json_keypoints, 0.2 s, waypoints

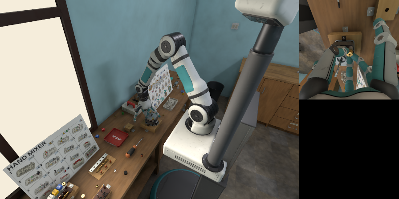R 465 -110 121, -13 -4 -99, 56 -83 -4, 10, tips 0 -14 146, 90 -29 145, 6 12 145, -6 10 146, -96 -31 142. Base. Camera -21 662 958, 41 -69 -60, -85 -52 2
{"arm": {"points": [480.9, -105.9, 239.8, 456.6, -97.8, 121.6, 473.4, -122.8, 120.3], "thumb": [0.0, -13.7, 145.9], "index": [90.4, -29.4, 144.8], "middle": [6.5, 12.2, 145.4], "ring": [-5.6, 10.4, 145.9], "little": [-95.8, -31.5, 142.5]}, "base": [0.0, 0.0, 0.000]}

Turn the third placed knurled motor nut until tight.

{"arm": {"points": [480.4, -105.8, 240.8, 456.3, -98.1, 122.6, 472.7, -122.3, 121.3], "thumb": [0.0, -14.7, 146.0], "index": [91.3, -29.4, 144.8], "middle": [6.1, 12.9, 145.6], "ring": [-6.6, 10.4, 146.0], "little": [-95.6, -31.4, 142.6]}, "base": [0.0, 0.2, 0.000]}
